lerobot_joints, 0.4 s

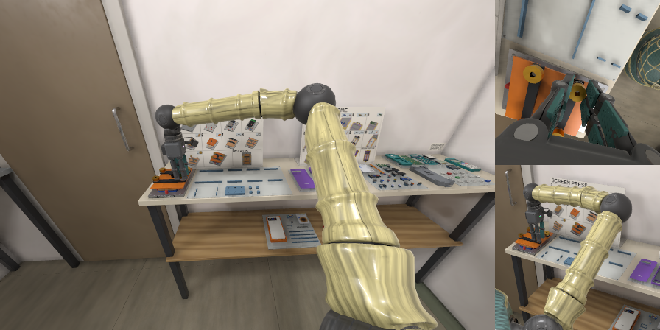R joints 127 35 59 95 -61 -81 -15, 772 -160 72, 0 0 -100, -89 45 0, 23. Torso joints 409. Base. Head -35 28. Camera 125 -52 433, 72 -50 -48, -57 -82 0
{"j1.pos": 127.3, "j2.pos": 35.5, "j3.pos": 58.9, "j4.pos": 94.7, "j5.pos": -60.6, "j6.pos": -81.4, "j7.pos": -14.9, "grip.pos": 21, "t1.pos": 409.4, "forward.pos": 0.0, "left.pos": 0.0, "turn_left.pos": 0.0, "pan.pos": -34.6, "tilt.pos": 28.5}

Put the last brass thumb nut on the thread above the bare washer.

{"j1.pos": 127.1, "j2.pos": 35.4, "j3.pos": 58.7, "j4.pos": 94.8, "j5.pos": -60.7, "j6.pos": -81.0, "j7.pos": -14.8, "grip.pos": 15, "t1.pos": 409.3, "forward.pos": 0.0, "left.pos": 0.1, "turn_left.pos": 0.0, "pan.pos": -34.5, "tilt.pos": 28.4}
